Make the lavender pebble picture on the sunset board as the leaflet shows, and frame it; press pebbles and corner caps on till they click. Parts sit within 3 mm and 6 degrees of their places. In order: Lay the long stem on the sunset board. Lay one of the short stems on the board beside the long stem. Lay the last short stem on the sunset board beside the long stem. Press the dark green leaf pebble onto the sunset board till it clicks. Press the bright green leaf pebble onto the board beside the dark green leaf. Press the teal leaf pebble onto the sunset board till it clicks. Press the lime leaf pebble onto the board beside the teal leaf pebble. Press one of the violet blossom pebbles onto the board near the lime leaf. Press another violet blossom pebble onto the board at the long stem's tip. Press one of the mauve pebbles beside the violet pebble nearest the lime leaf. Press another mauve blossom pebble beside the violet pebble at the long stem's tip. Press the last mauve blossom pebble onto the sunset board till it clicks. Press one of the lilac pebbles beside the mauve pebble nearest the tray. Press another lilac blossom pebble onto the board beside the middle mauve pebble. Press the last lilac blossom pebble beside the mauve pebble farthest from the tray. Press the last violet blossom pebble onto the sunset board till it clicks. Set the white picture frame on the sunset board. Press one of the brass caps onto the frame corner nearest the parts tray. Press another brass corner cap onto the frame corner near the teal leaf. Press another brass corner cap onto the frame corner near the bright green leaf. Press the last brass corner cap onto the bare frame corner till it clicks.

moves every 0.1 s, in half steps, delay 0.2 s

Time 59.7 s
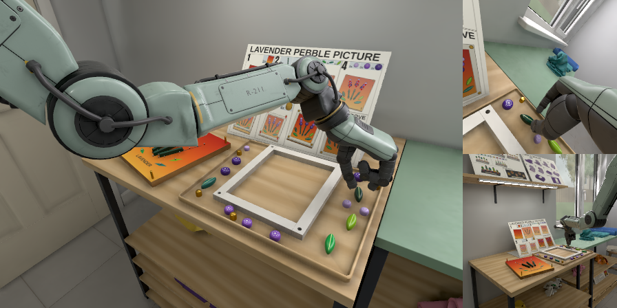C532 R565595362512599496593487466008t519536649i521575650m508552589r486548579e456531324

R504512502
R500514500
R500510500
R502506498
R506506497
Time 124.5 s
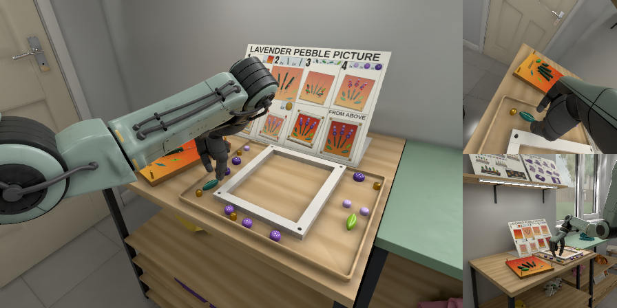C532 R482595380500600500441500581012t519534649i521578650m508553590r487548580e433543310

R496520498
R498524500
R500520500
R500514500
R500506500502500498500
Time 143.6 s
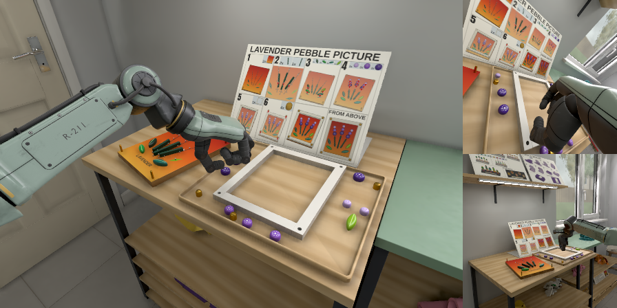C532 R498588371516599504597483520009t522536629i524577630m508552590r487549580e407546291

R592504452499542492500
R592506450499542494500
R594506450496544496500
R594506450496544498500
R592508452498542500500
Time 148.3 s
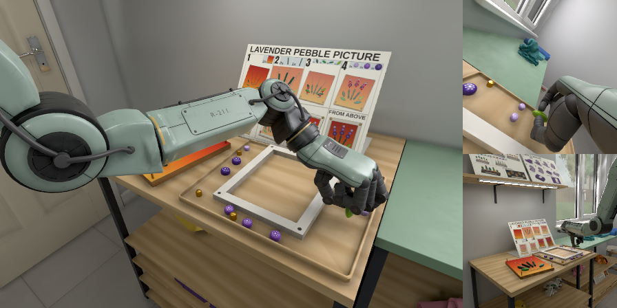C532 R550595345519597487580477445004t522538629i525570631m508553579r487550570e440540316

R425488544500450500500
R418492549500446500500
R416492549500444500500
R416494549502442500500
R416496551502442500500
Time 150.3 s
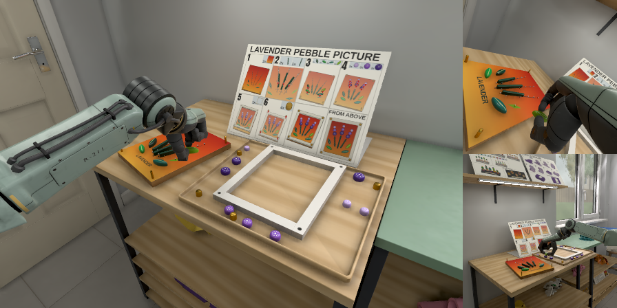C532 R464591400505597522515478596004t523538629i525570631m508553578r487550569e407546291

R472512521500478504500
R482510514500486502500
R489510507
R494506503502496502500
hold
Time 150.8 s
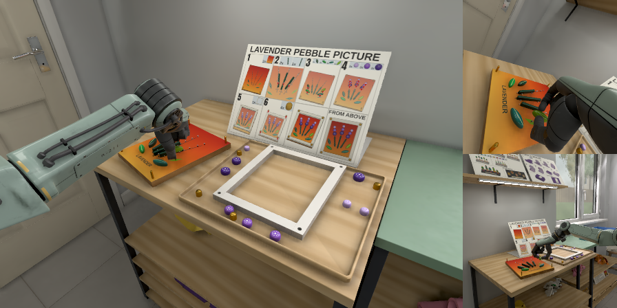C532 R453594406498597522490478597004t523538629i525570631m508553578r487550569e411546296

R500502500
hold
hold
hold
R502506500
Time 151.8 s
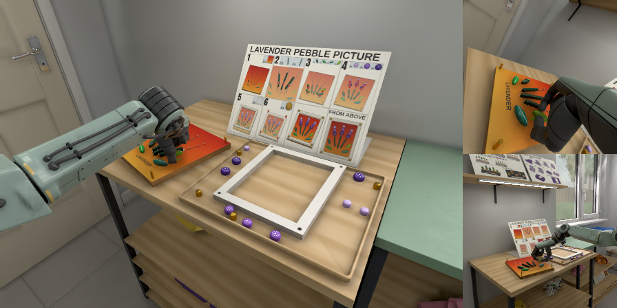C532 R453599407498598522488478597004t523538629i525570631m508553578r487550569e412546296

hold
hold
hold
hold
R502504500t500507497i501493497
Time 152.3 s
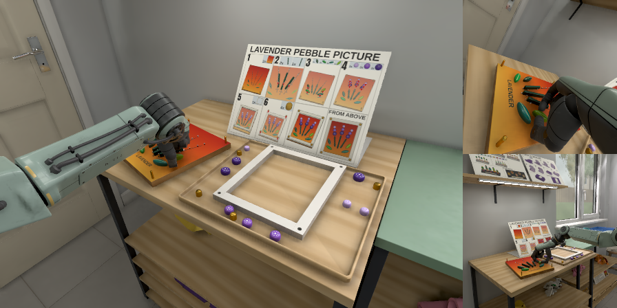C532 R453601407498597522488478597004t523539629i524570631m508553578r487550569e412546296

R502508500t501510496i502490495
R500514500t501511495i502489494m500501499r500501499
R500520500m500501498
R500524500r500501499
R500528500
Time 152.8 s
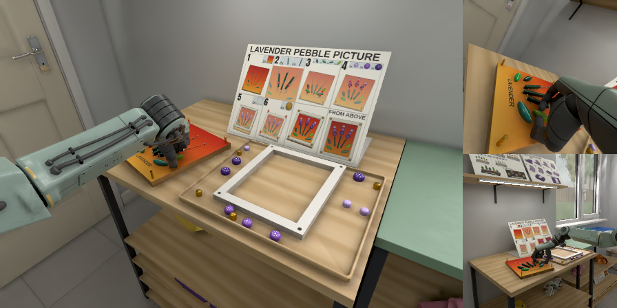C532 R453602407498597523488477597005t523539628i525570630m508554577r487551568e412546296

hold
R502524498
R502514500
R502502500
R502498500
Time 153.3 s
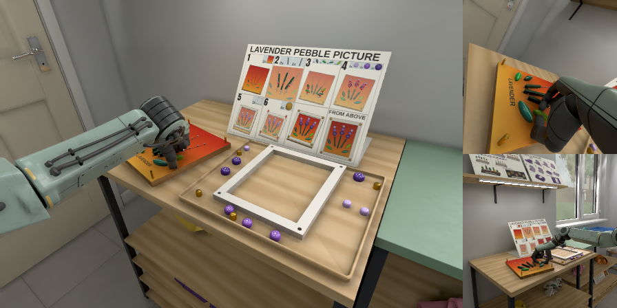C532 R453602407498597523488477597005t523539627i525571630m508554576r487552568e412546296

R502494500
hold
R502494500
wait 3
R500498500i502490495r500500499
Rt500505498i500496498
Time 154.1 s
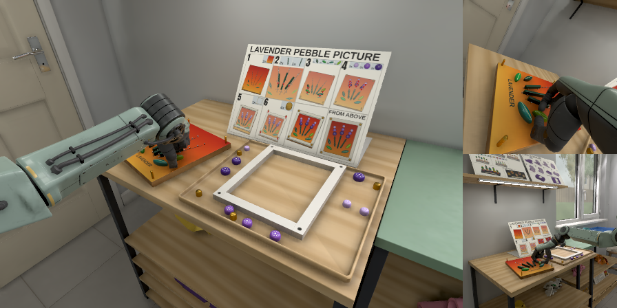C532 R453601407498598522488478597004t523539629i525570631m508554576r487552568e412547296

Rt499500500i499500500r500500501
R500500500500498500500t500499500i500501500r500500501
Rt500499500i500502500
R500500498t500498500
R500498498t500497500i500503500
R500494500t500495499i499507499m500499505r500498504
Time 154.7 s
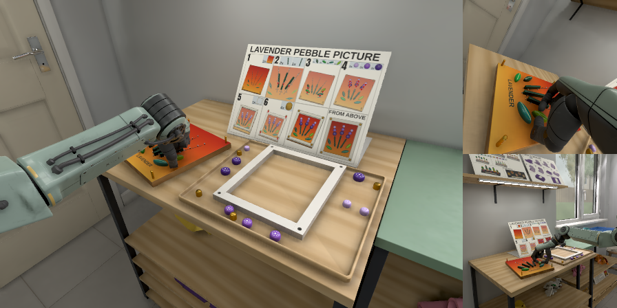C532 R453601407498597522488478597006t522537629i524572632m508554576r487552568e412546297

R500488500498500500500t500493500i499509499m500498509r500499506
R500480500494502499500t500495500m500498509r500499506
R508470497492504499500t500499500i499503500m500500507r500499506
R521464492492506499500m500501504r500498505
R542468486490510499500m500501503r500499504
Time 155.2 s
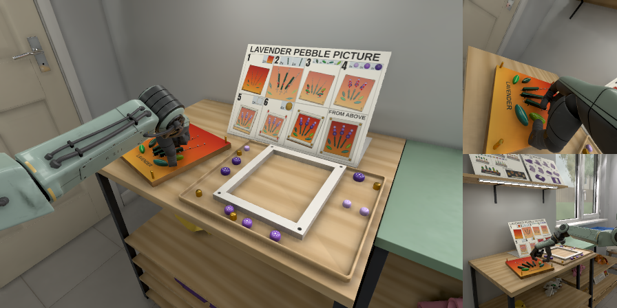C532 R454596406498598519489481598017t522531629i523581631m508552586r487550576e412546297

R559476478486514500500
R567486475484518500500r500500501
R569494475484520500500
R569498475484518500500
R571500476486518498500
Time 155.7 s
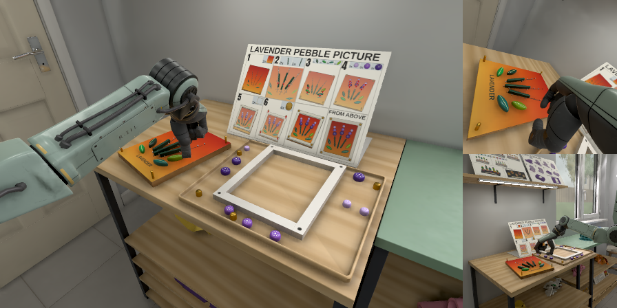C532 R469591400500600507504493600016t522532629i523581631m508553589r487549580e417546302

R569508473492520499500
R565516473496518500500
R557524478498514500500
R544526483498512498500
R527526489498508498500
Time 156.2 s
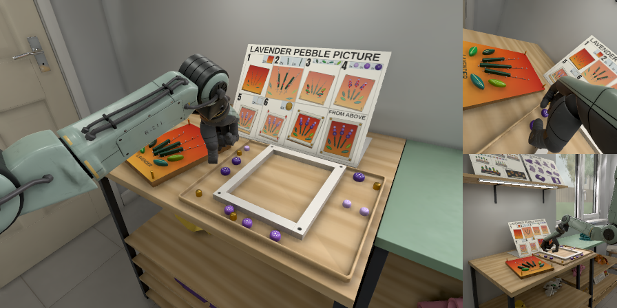C532 R488594393499600500520500598016t522532629i523581631m508553589r487549580e423545306

R513520493500504498500
R504514496
R502508500
R500504500
R500502500
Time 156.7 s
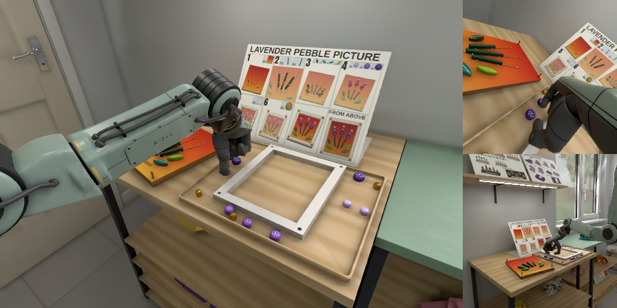C532 R492599391500600500524500597016t522532629i523581631m508553589r487549580e423545306

hold
hold
R490502503
R481506508
R483512506
R489516505
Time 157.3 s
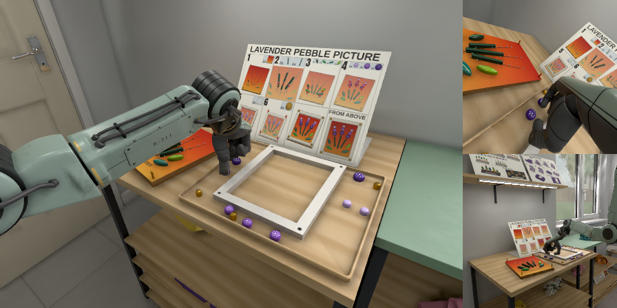C532 R491599391500600500524500597016t522532629i523581631m508553589r487549580e423545305

R496520504
R500522500502502500500
R500516500
R500510500500500500500
R500504500
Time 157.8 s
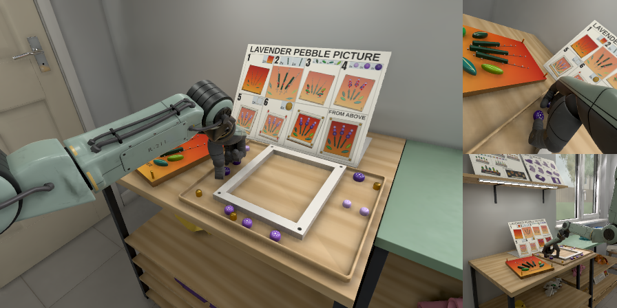C532 R489604392500600500525500597016t522532629i523581631m508553589r487549580e422545305

hold
hold
Rt500503500i501496500
Rt500505500i501495500
Ri501495500
Ri500495500
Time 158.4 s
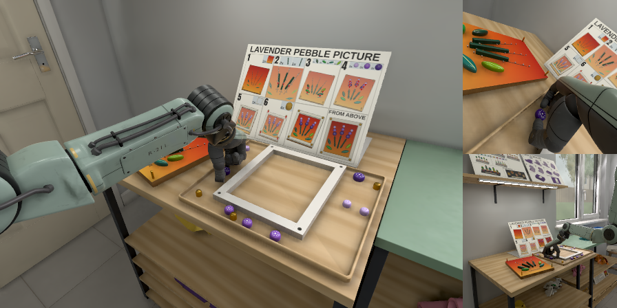C532 R489606392500600500525500597014t522533629i523579631m508553589r487549580e422545305

Rt500497500i500499500
Rt500500499i500498499m500500499r500500499
Rt500502498i500497498m500499496r500500496
Rt500502499
R500498500t501503499i501496498m500500496r500500496
R500496500i501496499m500500496r500500497
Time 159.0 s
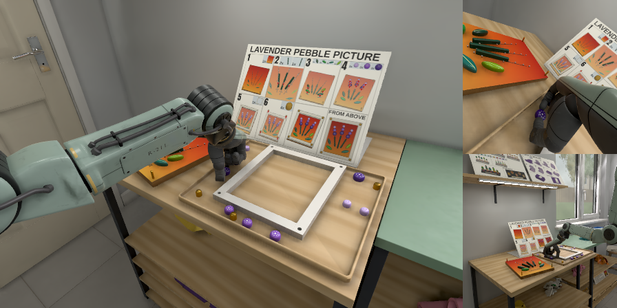C532 R489606392500600500524500597010t522535628i524575631m508552587r487549577e422545305

R500490500t500501499i501497499m500500496r500500497
R500484500i500497499m500501497r500501498
R500476502m500501499
R498470502
R491462509500498500500
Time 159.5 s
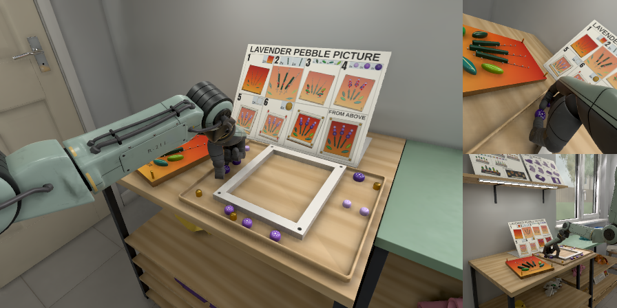C532 R489603392500600500525500597010t523535628i524575631m508553581r487549573e422545305

R482456520500496502500
R470460533500494502500
R457472546500492500500
R448484555500490500500
R445492558500490500500
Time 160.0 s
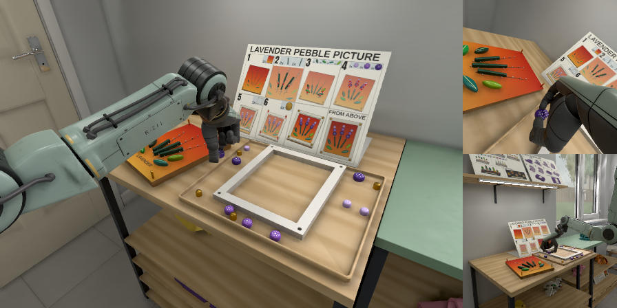C532 R485593397500600500522500598010t523535628i524575631m508553581r487550572e422545306

R446500556500490500500
R446504556502490502500
R450508553502490502500
R459512546500492500500
R468514535500494500500t499502500i501496499
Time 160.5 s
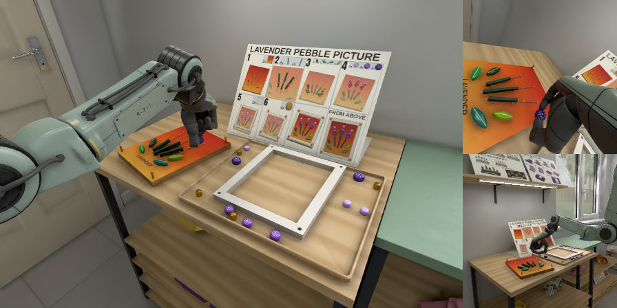C532 R468592414500600500512500599010t523535628i524575631m508553581r487550572e422544313

R479512522t499502499i501496498
R489508511502498500500t499503499i501495498m500500499r500501499
R495506506m500500498r500501498
R498506502t500502499i501497499m500500499r500500499
R500502502502500500500i500497499m500500501r500500501
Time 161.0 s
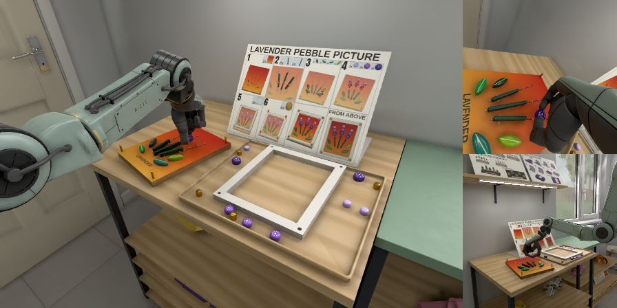C532 R462595421500600500507500600010t522535629i524575631m508553581r487550572e422544316

hold
R500500500r500500501
hold
hold
R500506498
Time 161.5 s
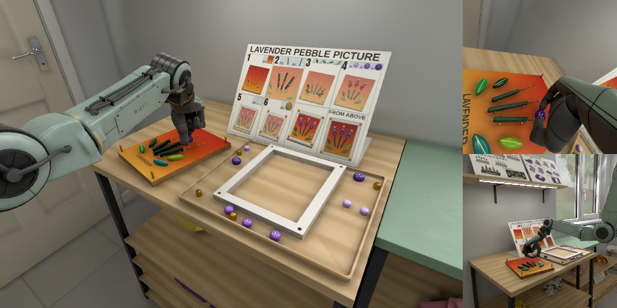C532 R462596422500600500507500600010t522535629i524575631m508553581r487550572e422544316

R500512496
R500516498
R500518498
R500518500
R500514500
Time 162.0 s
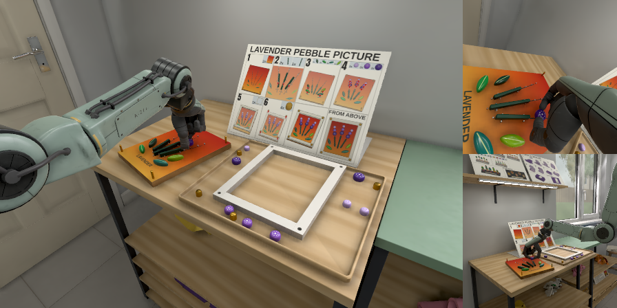C532 R462599421500600500507500600010t522535629i524575631m508553581r487550572e422544315

R500508500
hold
hold
hold
R500504500t500504498i501495498
R500508500i501494497m500500498r500500498
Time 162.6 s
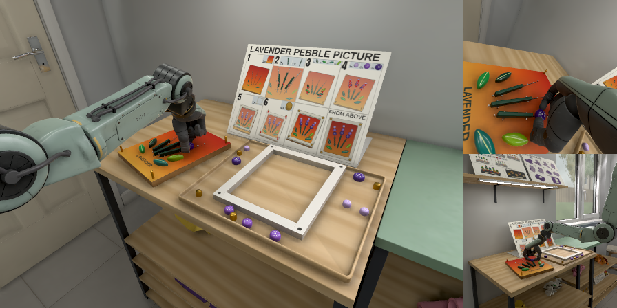C532 R462601421500600500507500600010t522535629i524575631m508553581r487550572e422544315

R500512500t500505498m500500497r500501497
R500520500t500506498i501493497m500500497r500501497
R500524500t500507497i501492497m500501497r500501498
R498522500t500508497i501491497r500501498
R498520498t500508498i501490497
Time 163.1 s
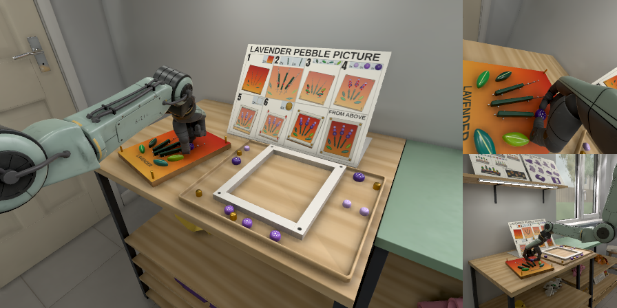C532 R462602421500600501507499600010t522535628i524575630m508553578r487551569e422544316

R500516500t500509497i502490496m500500499
R500506500t500510497i502489496
R500494500
R500490500
R500488500
